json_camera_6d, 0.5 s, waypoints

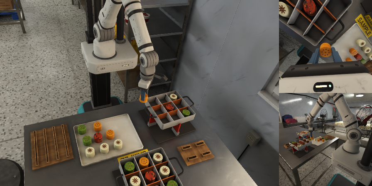R 25 13 1116, -8 75 66, -33 60 -72, 39. Base. Camera 933, 8 -74 -67
{"arm": {"position": [0.025, 0.013, 1.116], "rotation": [0.940, 0.280, -0.197, -0.332, 0.605, -0.724], "gripper": 0.039}, "base": [0.000, 0.000, 0.000]}

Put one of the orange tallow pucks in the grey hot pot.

{"arm": {"position": [0.142, -0.005, 1.169], "rotation": [0.936, 0.284, -0.210, -0.344, 0.604, -0.719], "gripper": 0.029}, "base": [0.000, 0.000, 0.000]}
